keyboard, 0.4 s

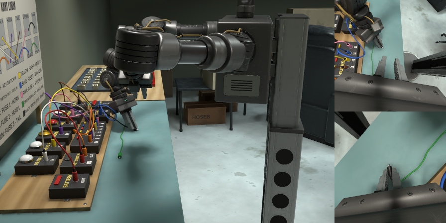R -142 519 1460, 39 88 -26, -55 0 -83, 12. L -99 356 1337, 9 77 64, 99 0 -14, 23. Base. Camera 536, 0 30 95, 100 1 0

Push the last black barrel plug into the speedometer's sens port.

R> d13 r46 w2 k7 q2 j3 x12
